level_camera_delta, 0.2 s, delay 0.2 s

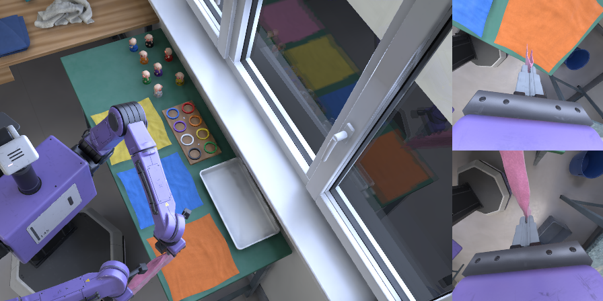R -164 1497 330, -1 100 0, 73 0 -68, 2. L -21 1497 484, 0 100 0, 72 0 -69, 4. Base. Camera 2410, 9 86 50, 99 -11 0

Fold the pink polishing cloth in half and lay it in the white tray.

R499499501500500500498 L499499501500500500499 B570500500
